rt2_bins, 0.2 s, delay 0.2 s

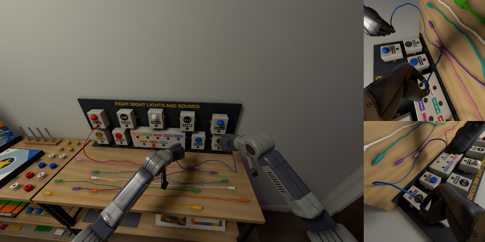R 631 -202 175, 76 -41 -51, 24 90 -36, 2, tips 13 35 124, 16 58 125, 7 44 65, -10 42 58, -22 41 52. L 615 90 107, 75 33 -57, -37 93 5, 1, tips 13 -35 125, 17 -57 126, 7 -45 65, -10 -42 57, -22 -41 52. Base. Camera 123 7 627, 84 7 -54, 8 -100 0

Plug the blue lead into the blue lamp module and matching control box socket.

0 141 139 130 125 133 143 255 128 128 128 128 128 128 128 128 128 128 128 128 128 128 128 145 126 128 130 130 101 255 128 128 128 128 129 128 128 128 128 128 128 128 128 128 128 128 128 128
